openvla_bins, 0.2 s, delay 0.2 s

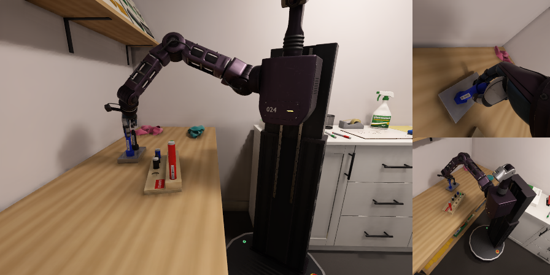R -353 -16 874, 0 96 27, -43 -24 87, 18, tips 12 24 104, 20 55 105, 6 55 105, -8 35 48, -18 35 43. Base. Camera 1146, 0 -96 -27

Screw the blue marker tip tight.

128 128 128 128 149 134 10 128 128 128 128 128 128 128 128 128 128 128 128 128 128 128 128 128 128
